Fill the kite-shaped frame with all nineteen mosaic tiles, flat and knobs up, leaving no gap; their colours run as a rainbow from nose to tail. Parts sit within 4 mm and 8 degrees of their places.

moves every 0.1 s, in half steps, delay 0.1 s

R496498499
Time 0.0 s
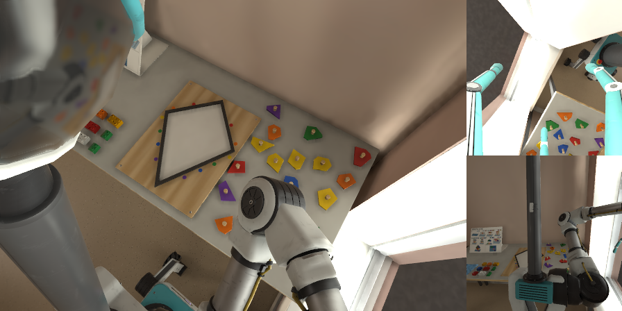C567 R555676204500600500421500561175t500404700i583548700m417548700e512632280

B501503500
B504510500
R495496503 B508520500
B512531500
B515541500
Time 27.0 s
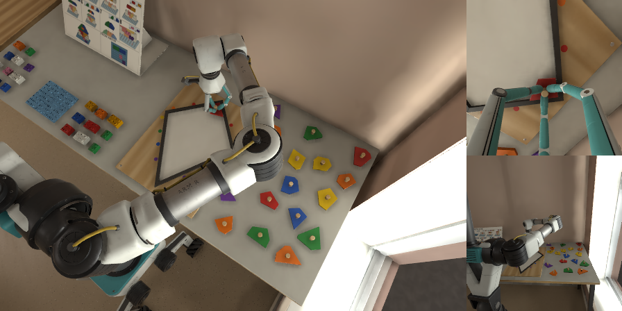C567 R479727397500600503543497590009t500490699i510506699m490506699e508640311

hold
hold
hold
Rt500504499i494496498m503499499
Rt500501500i498499500m501500500
Rt500499500i501500500m499500500
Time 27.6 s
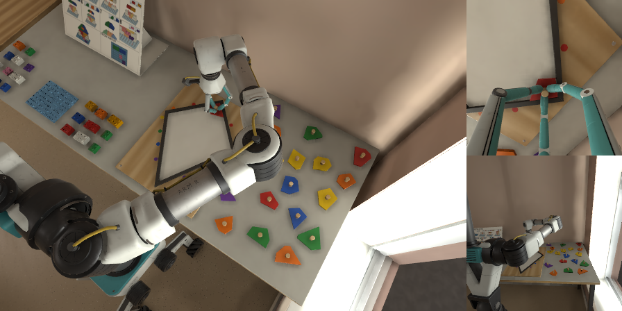C567 R479728397500600503543497590009t500490699i510506699m490506699e508641312

Rt500498500i501500500m499500500
Rt500498500i502501500m498501500
Rt500497500i502501500m498501500
Rt500495500i503502500m497502500
Rt500495500i502501500
Ri501500500
Rt500498500
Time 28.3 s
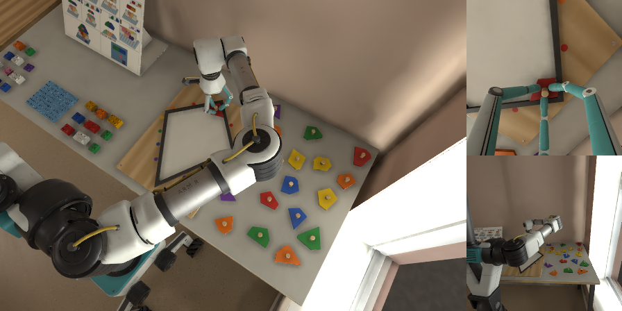C567 R479728397500600503543497590020t500484699i515509700m486508700e508641312

R498496499
R497482501
R498466499t500501500
R500454494t500501500
R506454483t500500501
R517458461500504500500t500499500
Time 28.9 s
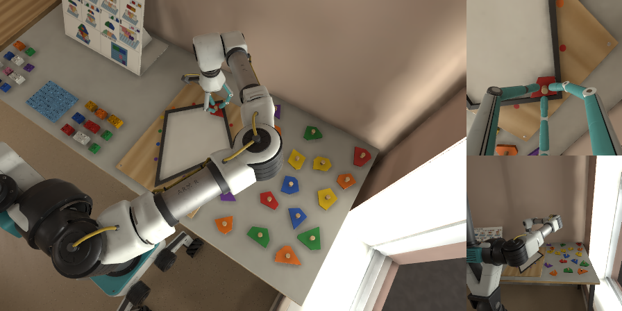C567 R480723396501600503543497590020t500484699i515508700m486508700e509638310

R529464440500506500500
R545472410500508500500e537482409
R557482386497510501500
R564490372497510501500
R566496366497510501500
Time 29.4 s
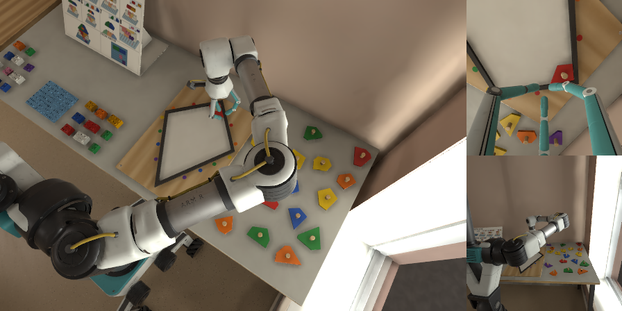C567 R489717380501600503547497588021t500483699i515508700m486508700e516635290

R566498366497510501500
R566498366496512501500
R566496366496512499500e508512362
R566496366496512499500e500512356
R566496366498512499500e490518360
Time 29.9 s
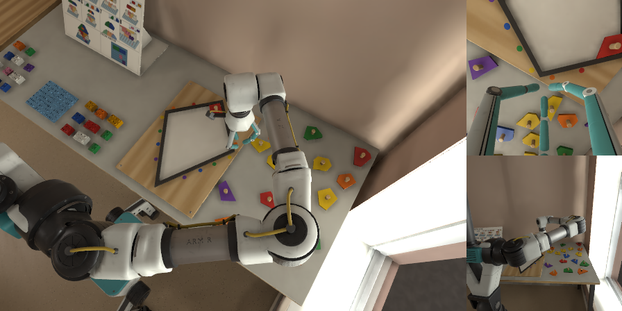C567 R503717351500600502554498584021t500483699i515508700m486508700e520637259

R566498366497512501500e481522361
R566500366497510501500e473528367
R565504370496510501500e467526371
R555510386496510499500
R544520407498508499500
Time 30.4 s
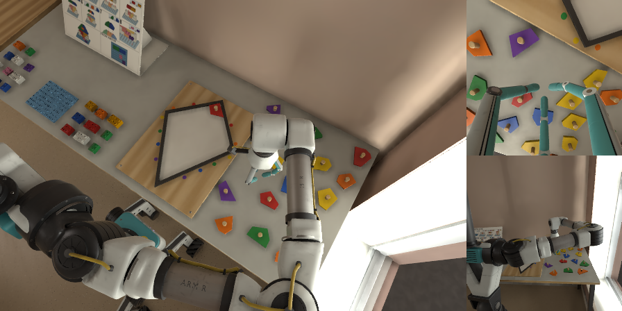C567 R518717322500600501561499579021t500483699i515508700m486508700e514642230

R530528436
R518528460498504499500
R508520482498502499500
hold
hold
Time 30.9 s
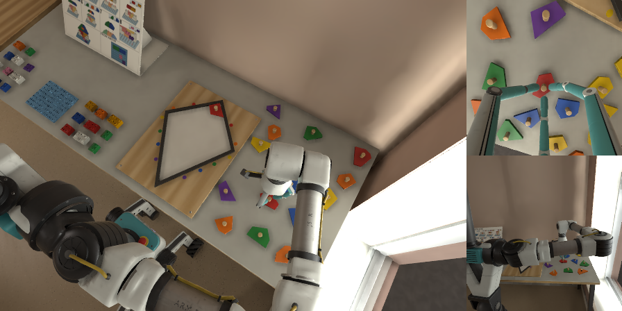C567 R524723311500600500564500577021t500483699i515508700m486508700e511645223

hold
hold
R498508499
R498518499
R498528499
R498530499t500502500i497499500m503498500
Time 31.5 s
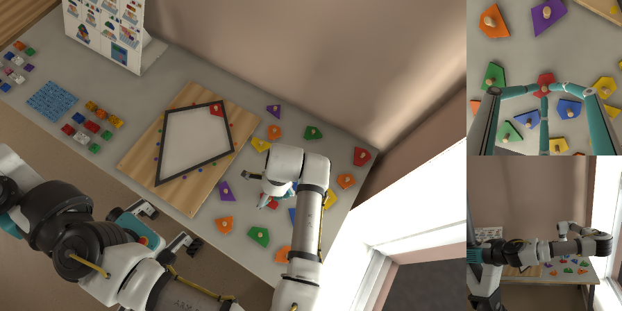C567 R524725311500600500564500577021t500483699i515508700m486508700e511646223

R496522499t500504500i495498500m504497500
Rt500504500i495497500m504497500
Rt500504500i496497500m505497500
Rt500504500i495497500m505498500
Rt500501500i498499499m502499499
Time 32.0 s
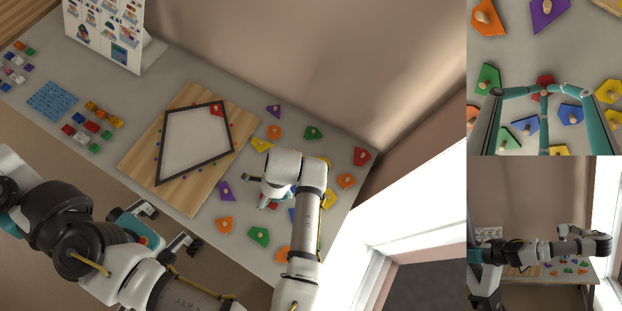C567 R524729311500600500564500577011t500487700i510506700m490505700e511646223

Rt500504498i492496497m507496497
Rt500506497i490494495m509495495
R497494501i491495496m509495496
R497482501
R497464501m508496497
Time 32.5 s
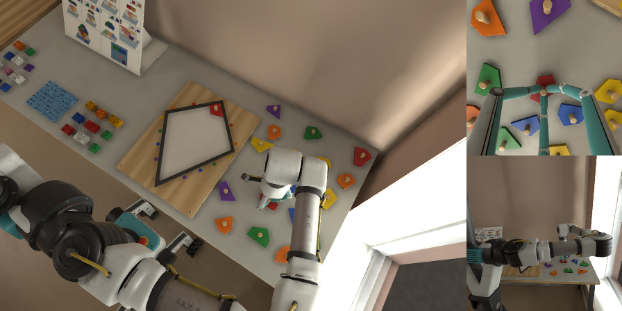C567 R524728311500600500564500577009t500488699i509505699m491505699e511646223

R494450504500506500500
R490440511500512500500
R481442525500528500500
R474448540500546500500
R461460561500568500500e521476556
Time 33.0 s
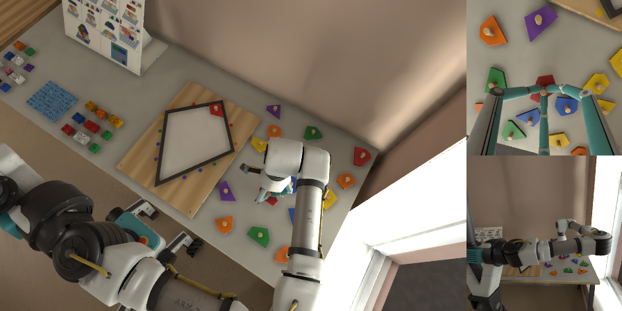C567 R522718315500600500574500567009t500488699i509505699m491505699e513644226

R451474576498586499500e526472572
R445484587498598499500e528472587
R442494590500604500500e525478590
R442496592502606501500e520480591
R442498592503608499500
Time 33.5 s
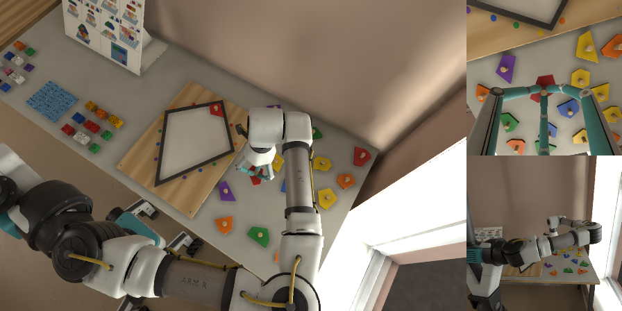C567 R511714332500600499600500504009t500488699i509505699m491505699e518638244

R442498592501608498500
R442498592500608500500
R442496592502608501500e503482598
R442496592503608499500i492494497
R442498592501606498500
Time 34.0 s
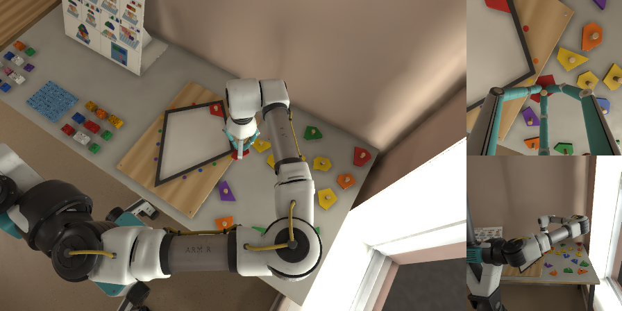C567 R499715352500600499573499431009t500488699i509505699m491505699e520634267

R441498594501606498500
R442498592502608501500
R442498590503608499500e480490597
R442498590503606499500e474486597
R443502588501602498500
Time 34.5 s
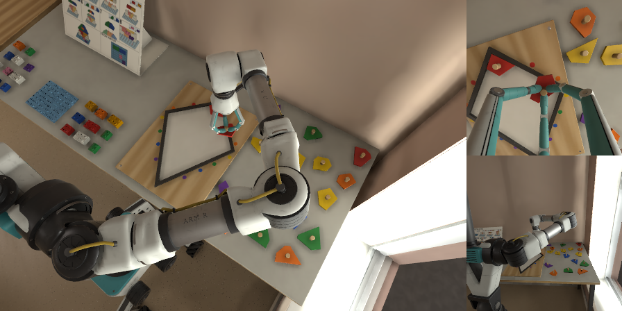C567 R487715372500600499502499400009t500488699i509505699m491505699e516631289

R451508576501590498500
R459516560500572500500
R471524541502550501500
R481530525502532501500
R490536511
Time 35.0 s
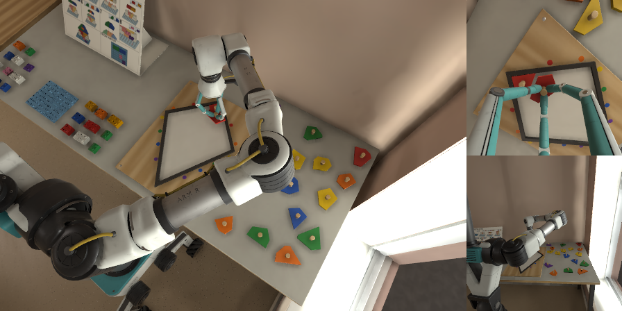C567 R480719385500600499454499411009t500488699i509505699m491505699e511632303

R494538504
R497528501
R498512499503500499500
hold
hold
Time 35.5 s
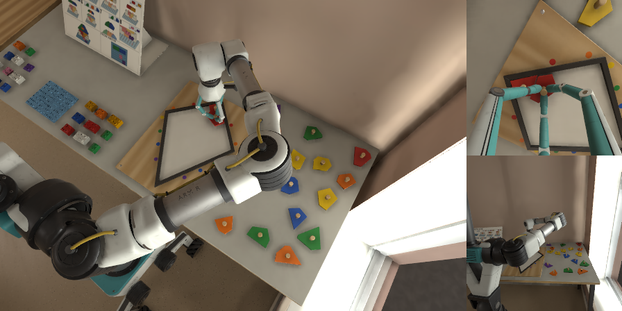C567 R479724386500600500451500413009t500488699i509505699m491505699e511634304

hold
R497500501496498499500
R498502499494494498500
R496508499
R496512499
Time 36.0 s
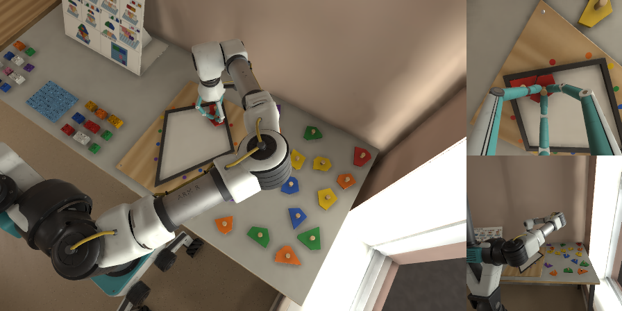C567 R479725385501600498453498412009t500488699i509505699m491505699e511634306

R498512499
R499510502m507495497
R501506503
R499502502
hold
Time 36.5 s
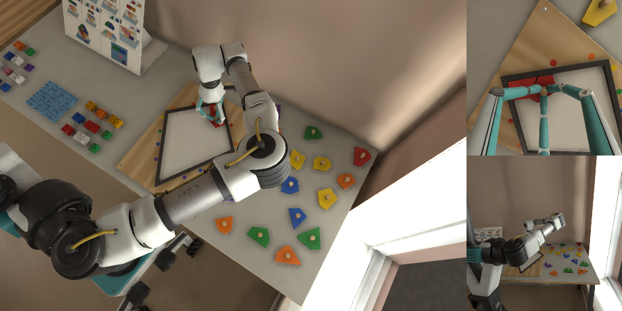C567 R480727386501600498453498411009t500487699i509505699m490504699e510636306

hold
Rt500503499i496497498m504498498
Rt500499500i499500500m500500501
Ri501500500m499500500
Rt500498500i501501500m499501500
Rt500498500i502501500m498501499
Rt500497500i503501500m498501500
Rt500498500i504502500m497502500
Rm497502500
R498488499i502502500m498502500
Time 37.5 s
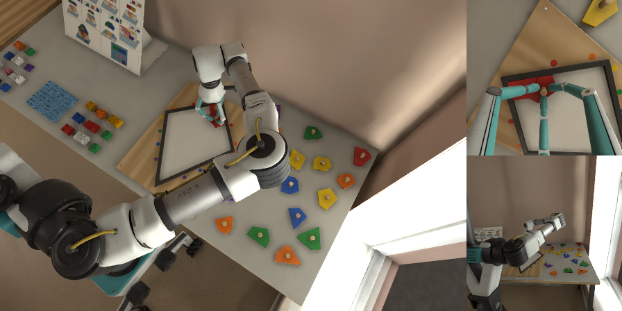C567 R480727386501600498453498411019t500483699i514508700m486507699e510636306

R498472499t500500501i501501500
R501458498
R508454496501502498500
R526458492499506497500e503476484
R549466485499510496500
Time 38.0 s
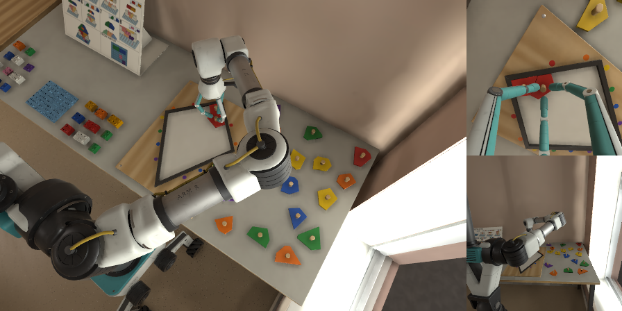C567 R481720385502600498452499412021t500483700i515509700m485508699e511632304

R580474476500516494500
R606484466501522492500
R630488459502528488500
R644494455502530488500
R651496453503530486500
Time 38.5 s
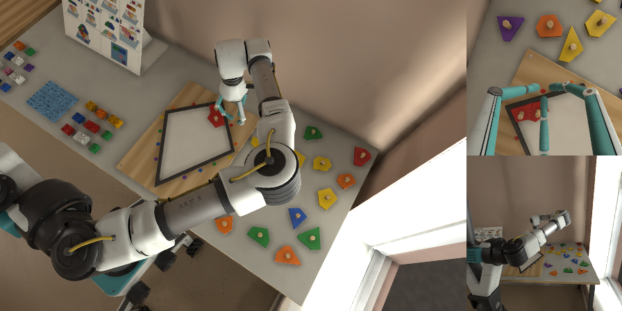C567 R505717378507600498439503421021t500483700i515509700m485508699e515630293

R656498451503530486500
R656496451503532486500e513504449
R656496451504532487500e511504455
R655496453505532485500e508506463
R655496453505532485500e507510473
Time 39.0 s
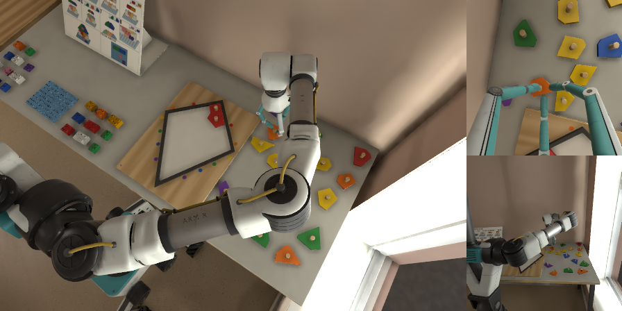C567 R539717368515599498423511438021t500483700i515509700m485508699e518631282

R655498453507532485500e506514477
R655496453507532485500e504516487
R656498451507530485500e503520497
R656496451507530485500e502522507
R651498452509530486500e501524517
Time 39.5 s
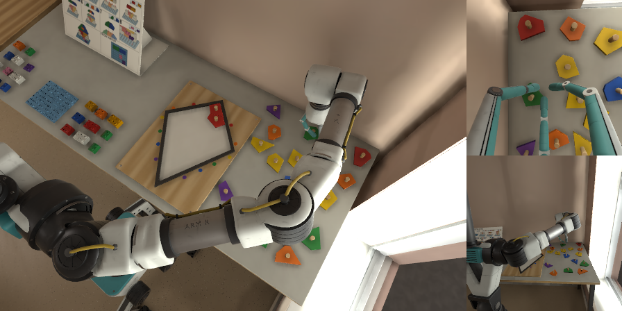C567 R574717358524597498412521458021t500483700i515509700m485508699e519634279

R646500454509530486500
R632506460509526486500
R608514467508522488500
R580522474506516489500
R552526484
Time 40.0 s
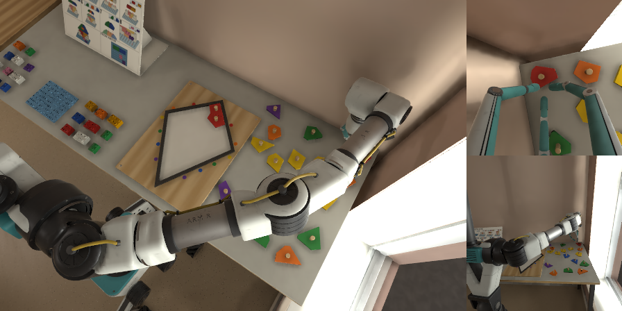C567 R602719350531595498407529476021t500483700i515509700m485508699e518640285

R527522490502506494500
R508512494
R499504497
hold
hold
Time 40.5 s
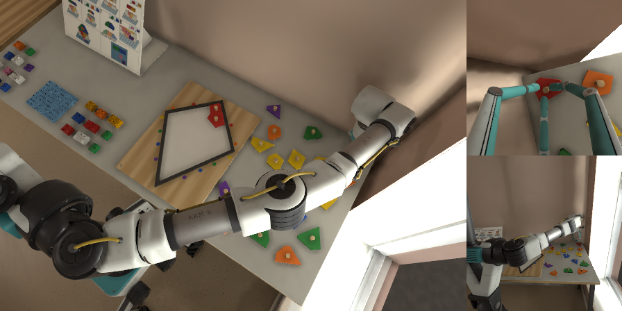C567 R606723349533595498407532479021t500483700i515509700m485508699e518643287

hold
R496506501
R496516501
R496526501
R496528501t500503500i497498500m502499501
R494520498t500506500i495497500m504498501
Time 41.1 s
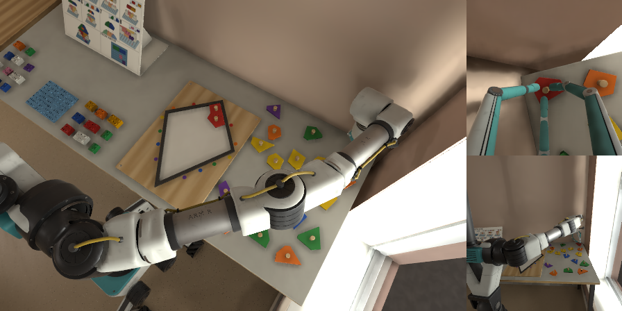C567 R606726349533594498407532479021t500483700i515509700m485508699e518645288

Rm504498500
Rt500506500i495497500m505497500
Rt500501500i495497500m506497500
Rt500504498i495497498m505497498
Rt500508496i491495495m510495495
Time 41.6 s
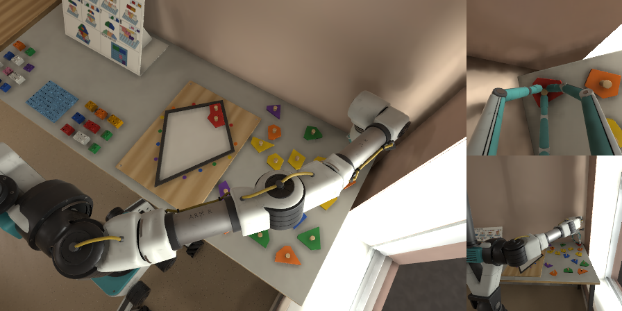C567 R606728349533594498408532479011t500488700i510506701m489506701e518645288

hold
R496494499i491495496m509495496
R496480499t500506498
R494464500
R487448502
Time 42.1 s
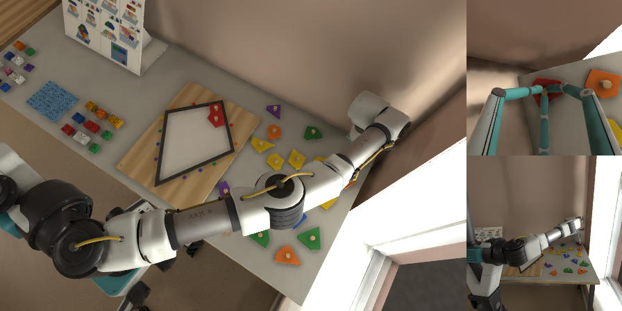C567 R606728349533594498407532479009t500490699i510506699m490506699e518645288

R477438505500504500500
R454440512500508500500
R432446521500516500500
R399460531500522500500
R375472540499528502500
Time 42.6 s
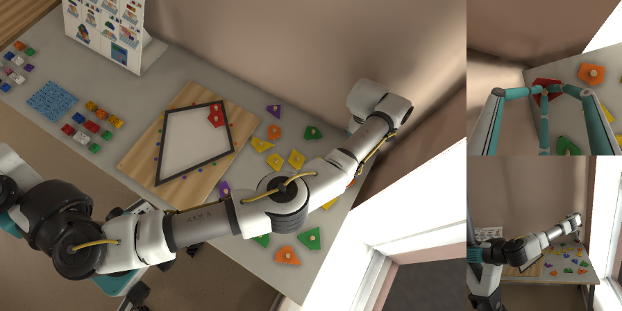C567 R598716351533594497407532484009t500490699i510506699m490506699e518636283

R353484548499532502500
R342492550499536502500e490470522
R334494554499538502500e487472538
R332496555497538501500
R332496554497538501500
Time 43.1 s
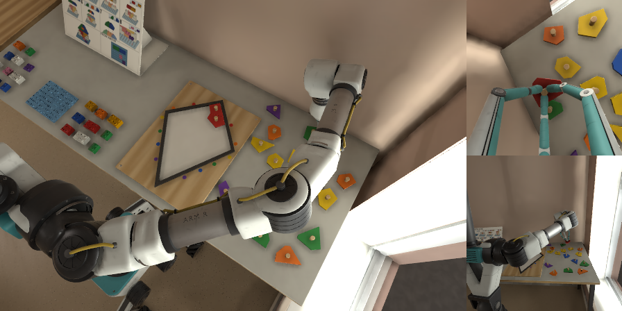C567 R567714362531594489406532508009t500490699i510506699m490506699e516629287

R334498554499538502500
R334498554499540502500
R334498554499540502500
R334498554499538502500
R337498553500538500500e461498584
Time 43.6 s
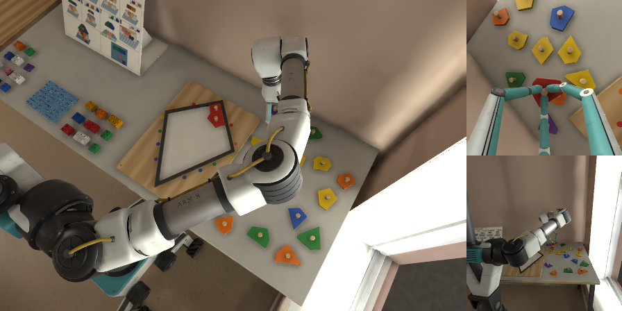C567 R531714373526594480411532534009t500490699i510506699m490506699e511627301

R337496553500538500500
R334496554500538500500
R334498554499538502500
R337500553499538502500
R344500551499536502500
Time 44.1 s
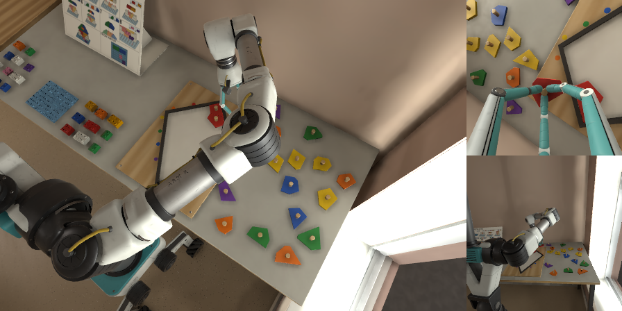C567 R496714385520594474424532557009t500490699i510506699m490506699e500627320

R353502548500534500500
R375508540500528500500
R399514531502524501500
R430524521502516501500
R456532513502510501500
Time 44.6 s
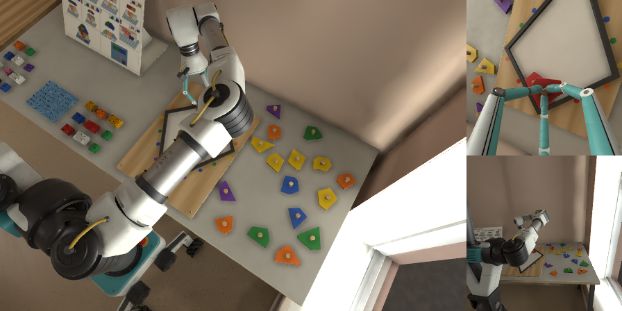C567 R468716393514594470439532572009t500490699i510506699m490506699e489631334

R477538507
R491538501
R496528499
hold
hold
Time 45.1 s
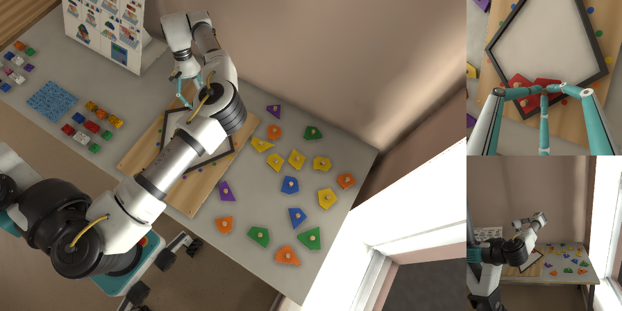C567 R464724395513594470441532574009t500490699i510506699m490506699e488635336

hold
R499498497504502499500
R501500496508504501500e516494484
R502500494508504501500
R499502496506502500500
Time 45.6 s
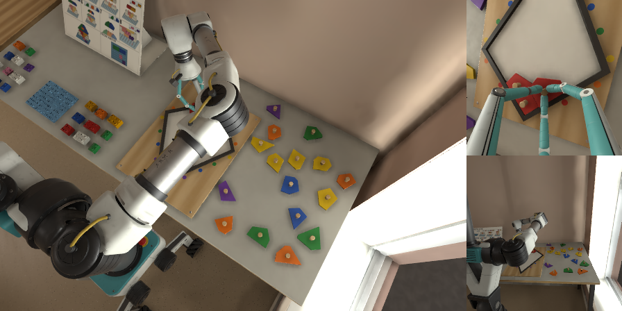C567 R465724394512596473442529576009t500490699i510506699m490506699e490634334

R498506499
R496510501
R499512502t500505499i491496497m509493496
R501510503
R501506503
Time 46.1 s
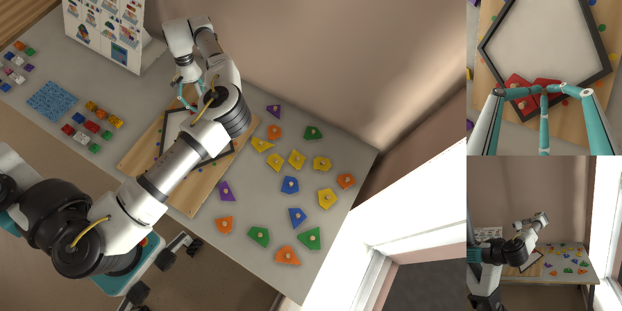C567 R465726395512596474442528577010t500489699i509506699m489505699e490635334

hold
hold
R500498500500498500500t500506498m509495496
R502498501500494500500t500505499i493497498m507496498
Rt500502499i498499499m502499499
Rt500499500i501500500m499500500
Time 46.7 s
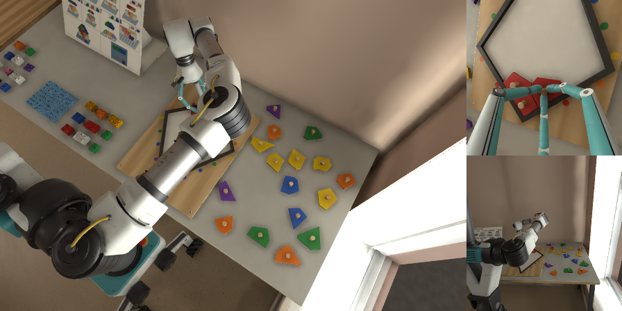C567 R465727395512596474441528576010t500489699i510506699m489506699e490635334

R498498499t500498500i501501500m499500500
Rt500498500i501501500m498501500
Rt500497500i502501500m498501500
Rt500496500i503502500m497502500
hold
Ri502501500
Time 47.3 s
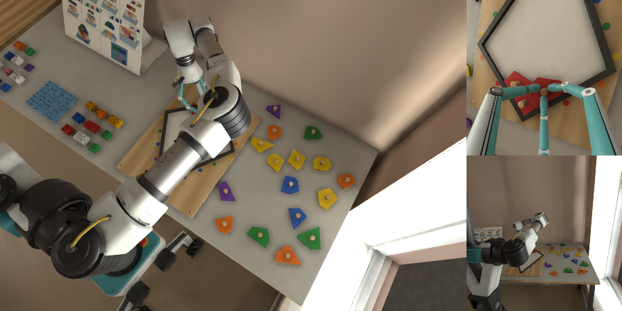C567 R466727395512596474440528575020t500483699i514508699m485508700e490635334

hold
R498494499
R498482499
R498466499
R499456491500494500500
R500456481498488499500m500501500
